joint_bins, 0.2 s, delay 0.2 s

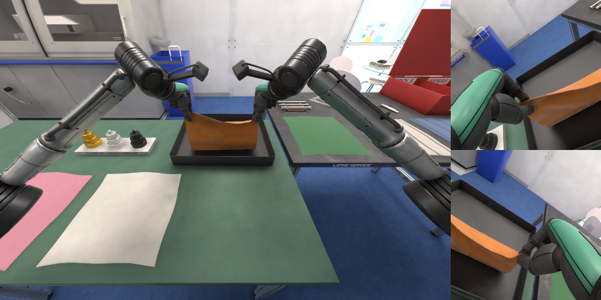R joints 82 35 -51 105 42 -88 54, 618 -98 162, 16 10 -98, 99 -1 16, 0, tips 15 38 125, 18 48 125, 7 45 63, -10 43 56, -22 42 51. L joints 80 37 -49 105 42 -86 51, 624 115 160, 18 -10 -98, -98 0 -18, 0, tips 15 -40 125, 17 -51 125, 7 -45 63, -10 -43 56, -22 -42 51. Torso joints 166. Base. Head 0 28. Camera 191 0 395, 75 0 -66, 0 -100 0

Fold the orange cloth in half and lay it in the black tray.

121 132 127 137 125 129 133 0 128 128 128 128 128 128 128 128 128 128 128 128 128 128 128 121 132 127 136 125 130 132 0 128 128 128 128 128 128 128 128 128 128 128 128 128 128 128 128 128 128 128 128 128
